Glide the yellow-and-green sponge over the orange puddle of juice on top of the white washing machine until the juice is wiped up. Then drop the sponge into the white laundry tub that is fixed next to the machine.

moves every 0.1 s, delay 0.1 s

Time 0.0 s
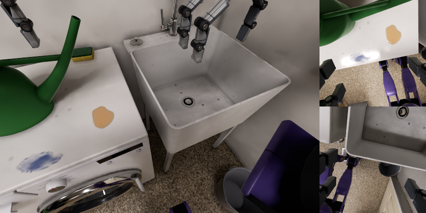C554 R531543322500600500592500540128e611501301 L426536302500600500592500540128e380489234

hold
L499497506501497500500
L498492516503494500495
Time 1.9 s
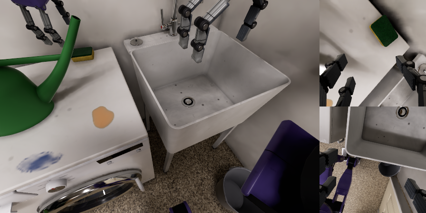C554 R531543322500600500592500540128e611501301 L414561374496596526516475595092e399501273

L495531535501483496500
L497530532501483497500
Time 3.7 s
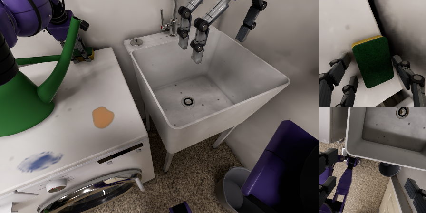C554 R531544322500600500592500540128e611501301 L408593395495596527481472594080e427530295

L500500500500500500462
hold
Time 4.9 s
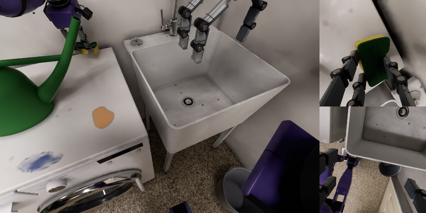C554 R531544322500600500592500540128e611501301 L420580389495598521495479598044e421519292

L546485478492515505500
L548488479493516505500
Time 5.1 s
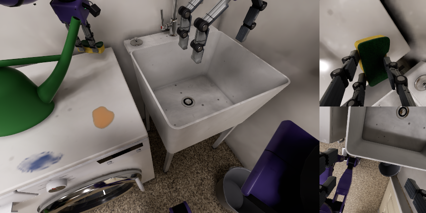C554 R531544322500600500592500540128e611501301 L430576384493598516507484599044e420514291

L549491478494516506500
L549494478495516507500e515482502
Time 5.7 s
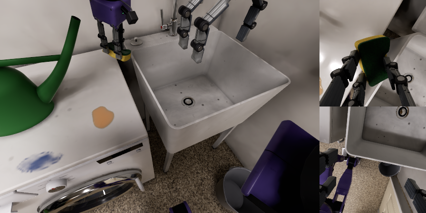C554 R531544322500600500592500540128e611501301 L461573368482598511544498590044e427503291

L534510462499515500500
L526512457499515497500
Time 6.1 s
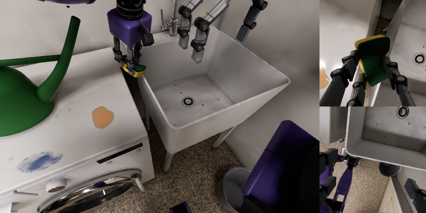C554 R531544322500600500592500540128e611501301 L475577351485598515564498577044e424499288

L494512449500512487500
L487511451500510485500
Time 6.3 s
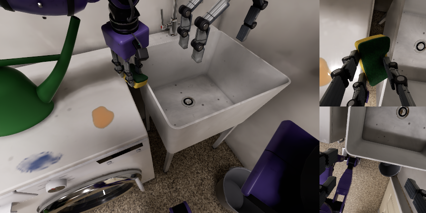C554 R531543322500600500592500540128e611501301 L475580339494598516571492570043e415498283

L481510455500508484500
L478508461500507486500
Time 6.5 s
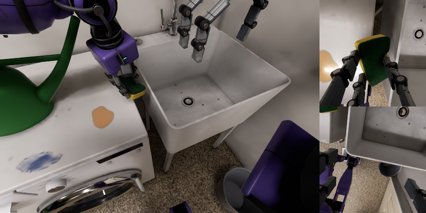C554 R531543322499600500592500540128e611501301 L472582329507598518575483564043e403500276

L482505472500505489500e464510463
L488503483500503493500
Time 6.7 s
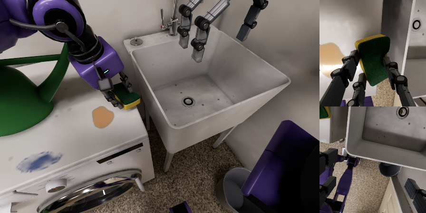C554 R531543322500600500592500540128e611501301 L468584320517597518576476560043e391503266

L494502492500501496500
hold
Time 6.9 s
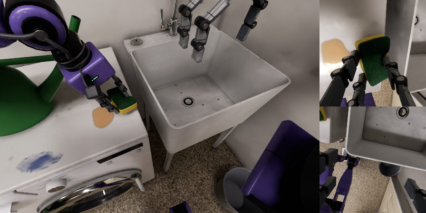C554 R531543322500600500592500540128e611501301 L465584318522596518576472559043e386504260

L500501500499500500500
hold
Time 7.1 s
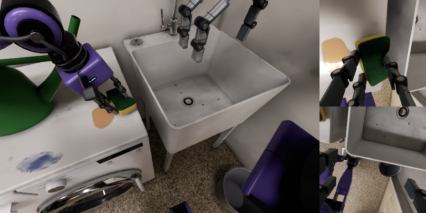C554 R531543322500600500592500540128e611501301 L465584317522596518575471559043e385505258

L499501500
L496509497
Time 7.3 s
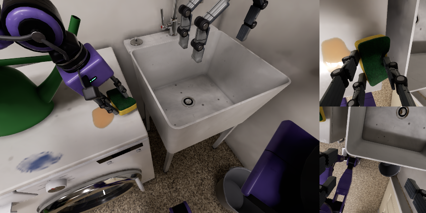C554 R531543322500600500592500540128e611501301 L465584317522596517576472559043e385505259

L492518494
L488520491
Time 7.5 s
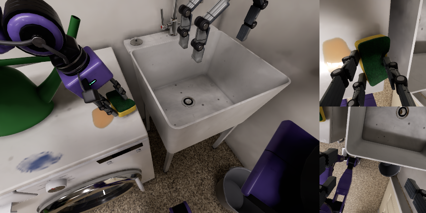C554 R531543322500600500592500540128e611501301 L464587316522596517576472559043e384506258

L485517489
L482510486
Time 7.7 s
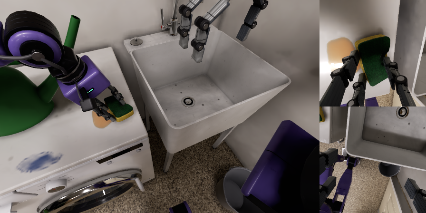C554 R531543322500600500592500540128e611501301 L461591314522596517576472559043e383508256

L478504483e487499476
L476502481e487498473
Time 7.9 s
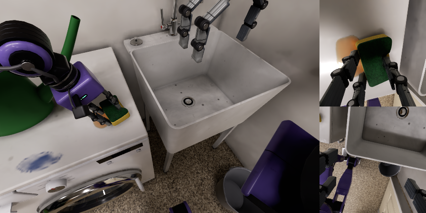C554 R531543322500600500592500540128e611501301 L457593311523596518575471559043e380510252

L477502482e488498473
L477502482
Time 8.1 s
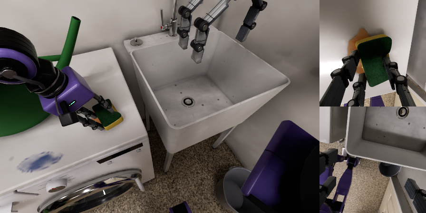C554 R531544322500600500592500540128e611501301 L452593307523596518575471559043e377509246

L477502484
L476502493
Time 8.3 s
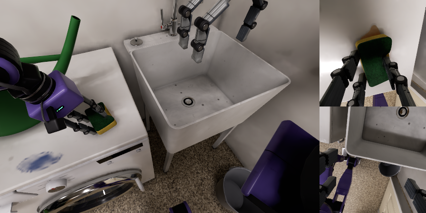C554 R531543322500600500592500540128e611501301 L447593303523596518575471559043e374509240

L478502505
L488502516
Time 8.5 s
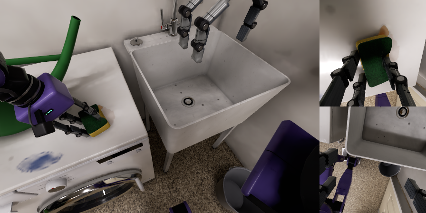C554 R531543322500600500592500540128e611501302 L442593303523596518575471559043e372509235

L500502522
L512501522e510498527
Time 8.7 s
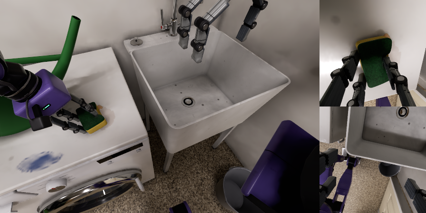C554 R531543322500600500592500540128e611501302 L441593307523596518575471559044e372510235

L520501520
L523501519
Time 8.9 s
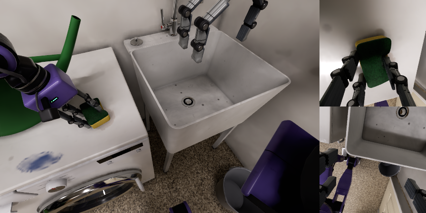C554 R531543322500600500592500540128e611501301 L444593311523596517576472559044e374509240

L523501519
L523501519
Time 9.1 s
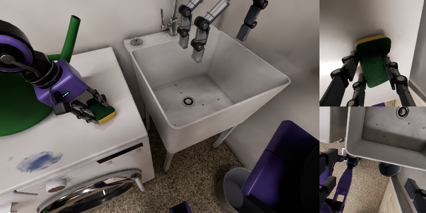C554 R531543322500600500592500540128e611501302 L449593315522596517576472559044e377509246

L523498518
L523489517e516493523
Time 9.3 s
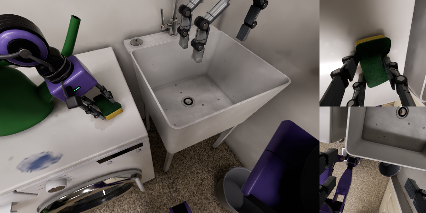C554 R531543322500600500592500540128e611501301 L454592319522596517576472559044e380510252

L524480517e517488521
L532477518e521489525
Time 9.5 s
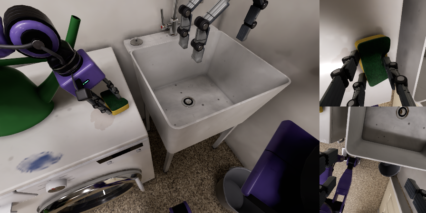C554 R531543322500600500592500540128e611501301 L459590323522596517576472559043e383509257

L540478518e527490530
L543480519e529491530
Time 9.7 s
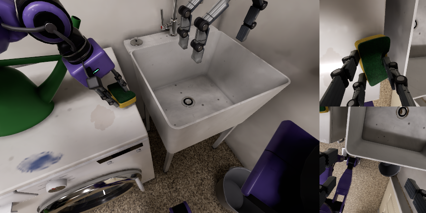C554 R531544322500600500592500540128e611501302 L466585327522596517576472559043e387506263

L541481518e530490527
L533485514e524492520
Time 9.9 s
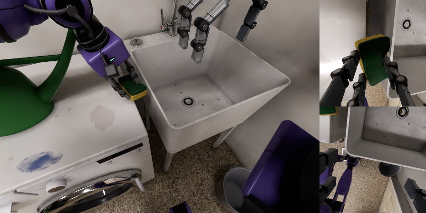C554 R531543322500600500592500540128e611501301 L476580331522596517576472559043e394504269

L523490510e517494513
L511495505e509498507
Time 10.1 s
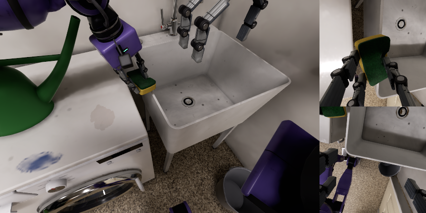C554 R531543322500600500592500540128e611501301 L482577333522596517576472559043e400502274

L503499501
hold
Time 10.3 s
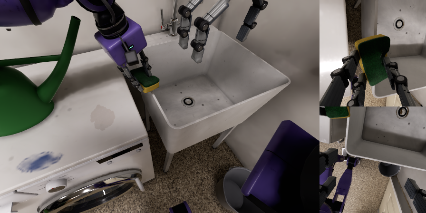C554 R531544322500600500592500540128e611501301 L484577334522596517576472559043e403502276

hold
L506502511500504500500
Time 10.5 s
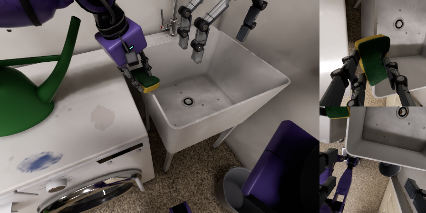C554 R531544322500600500592500540128e611501301 L484577334522596517576472559043e403502276

L514505522500508500500
L523508532500510500500
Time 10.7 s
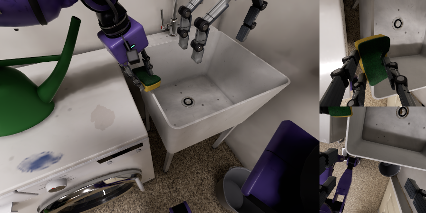C554 R531544322500600500592500540128e611501302 L486577338523596516578472556043e404503278

L530509537500511500500
L535511536500510501500
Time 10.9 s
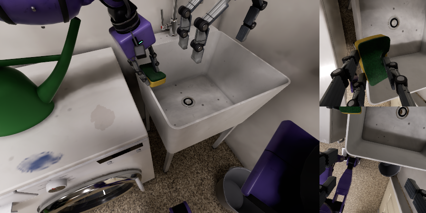C554 R531544322500600500592500540128e611501301 L492579345524596514582472550043e410506283

L537514534501508501500e545516525
L539520529501506501500e546516522
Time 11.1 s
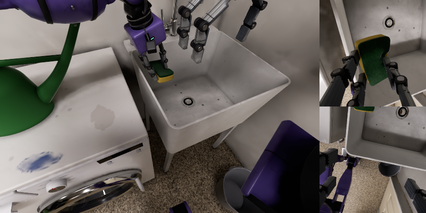C554 R531544322500600500592500540128e611501301 L500582353524596511586473543043e419510290

L538526525e546519518
L534533520502501501500
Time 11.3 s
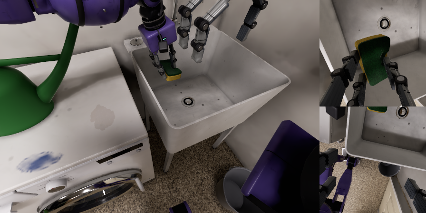C554 R531543322500600500592500540128e611501301 L508587359524597510588474540043e430514295

L528540516
L521547511
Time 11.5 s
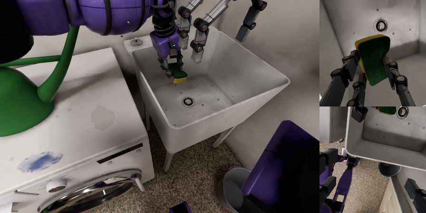C554 R531544322500600500592500540128e611501301 L515595363523597510588474539043e439520298

L514549509
L509550506
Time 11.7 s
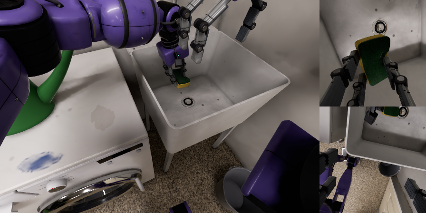C554 R531544322500600500592500540128e611501301 L520606365523597511588474539043e446527300

L505547504501500499500
L502537502
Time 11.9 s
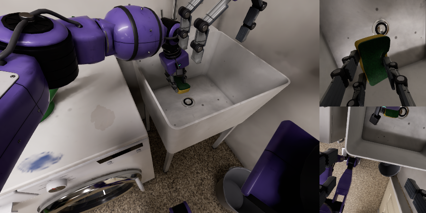C554 R531544322500600500592500540128e611501301 L522617367524597511588474539043e451534300

L500525502501500500540
L499512501501500500540
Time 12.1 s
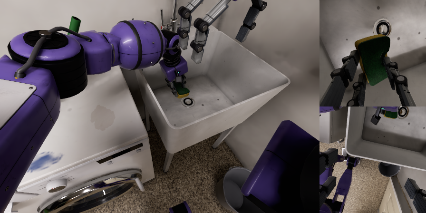C554 R531544322500600500592500540128e611501301 L522624367524596511588473539043e453540300

L500503500500500500540
L499500500500500500540
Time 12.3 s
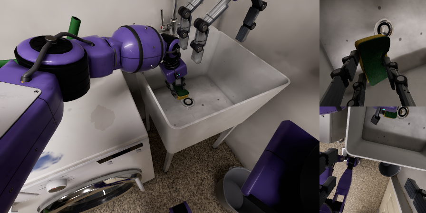C554 R531544322500600500592500540128e611501301 L522626367524596511588473538043e453542300

L500500500500500500540
L500500500500500500533
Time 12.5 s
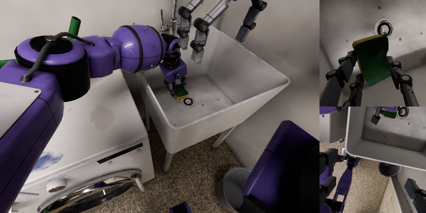C554 R531544322500600500592500540128e611501301 L522626367524596511588473538062e453542300

hold
hold
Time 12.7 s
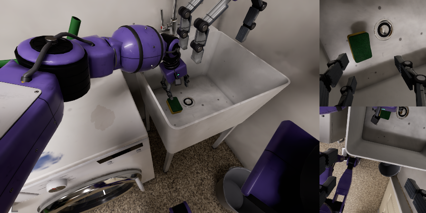C554 R531544322500600500592500540128e611501301 L522626367524596511588473538087e453542300

hold
hold
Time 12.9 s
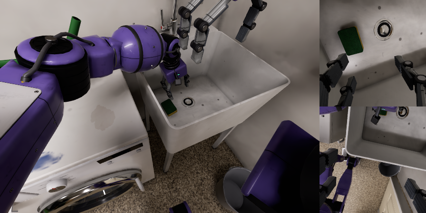C554 R531544322500600500592500540128e611501301 L522626367524596511588473538087e453542300

hold
hold
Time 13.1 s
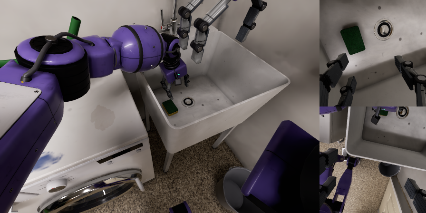C554 R531544322500600500592500540128e611501301 L522626367524596511588473538087e453542300

L500487501
L500472501
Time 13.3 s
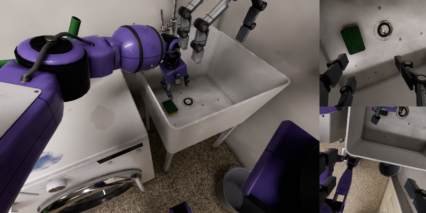C554 R531544322500600500592500540128e611501301 L522625367524596511588473538087e453542300

L499458502
L499451502e493468500
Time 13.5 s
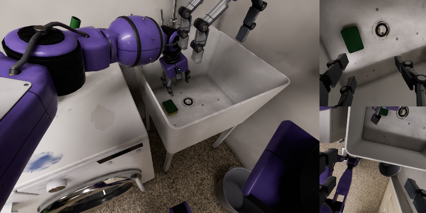C554 R531544322500600500592500540128e611501301 L522617367524596511588473538087e452539300

L499447501
L499446501
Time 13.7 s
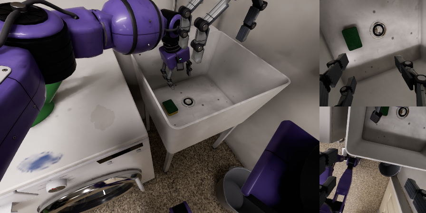C554 R531544322500600500592500540128e611501301 L521605368524596512588473538087e451531300

L499447500
L499451500
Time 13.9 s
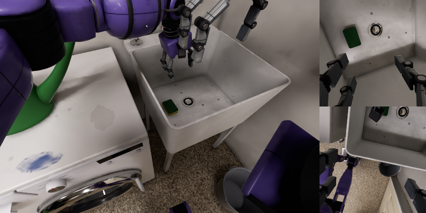C554 R531543322500600500592500540128e611501301 L521593368524596511588473538087e450524300

L499461500
L499474500
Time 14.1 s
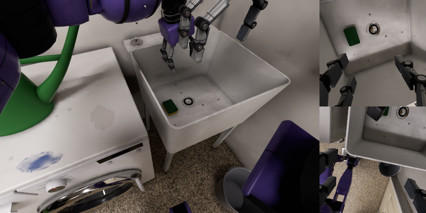C554 R531543322500600500592500540128e611501301 L521582368524596511588473538087e449518299

L500488500
hold
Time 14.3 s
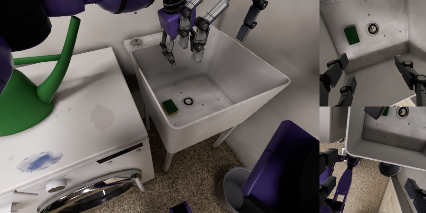C554 R531543322500600500592500540128e611501301 L521578368524596511588473538087e449515299

hold
hold
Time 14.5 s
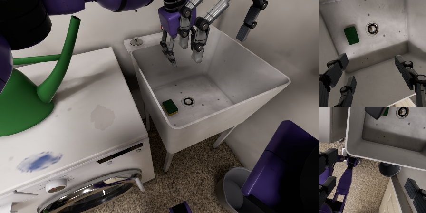C554 R531543322500600500592500540128e611501301 L521578368524596511588473538087e449515299

hold
hold
